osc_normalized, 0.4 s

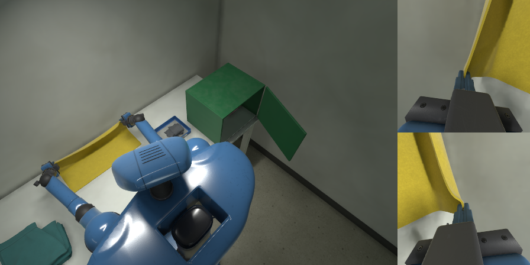R 845 -242 968, 82 17 -55, 56 -2 83, 3. L 858 262 968, 80 -22 -55, -56 2 -83, 3. Base. Camera -288 148 2270, 42 -43 -80, -72 -70 0

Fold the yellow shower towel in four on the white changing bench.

[-0.218, 0.003, -0.120, 0.007, 0.078, 0.003, 1.00, -0.221, 0.005, -0.118, 0.000, 0.079, -0.002, 1.00, 0.000, 0.000, 0.000]
